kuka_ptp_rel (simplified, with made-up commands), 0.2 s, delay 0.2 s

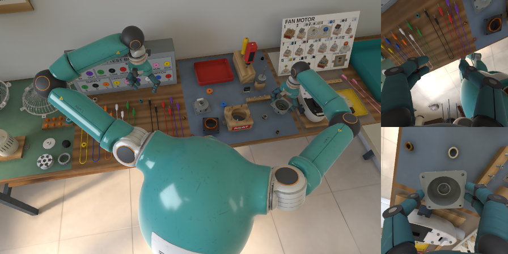R joints 91 53 -74 73 90 -83 -19, 588 -222 83, 1 1 -100, 52 86 1, 77, tips 0 -48 146, 12 46 147, -12 46 147. L joints -17 110 64 125 -56 102 -40, 286 332 316, 0 -1 -100, 0 -100 1, 58, tips 0 37 145, 12 -38 146, -12 -38 146. Torso joints 454. Base. Camera -253 -65 1068, 49 19 -85, 35 -94 -1

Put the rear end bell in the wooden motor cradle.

R: PTP_REL {A1 1.93, A2 -1.31, A3 1.04, A4 5.66, A5 0.62, A6 -2.18, A7 12.86}
R: GRIP(62.0)
L: PTP_REL {A1 0.01, A2 -0.06, A3 0.02, A4 0.02, A5 0.00, A6 0.04, A7 0.00}
L: GRIP(43.2)
L: SET_thumb({thumb_x 0.0, thumb_y -2.4, thumb_z 0.6})
L: SET_index({index_x 0.0, index_y 1.7, index_z -0.1})
L: SET_middle({middle_x 0.0, middle_y 1.7, middle_z -0.1})
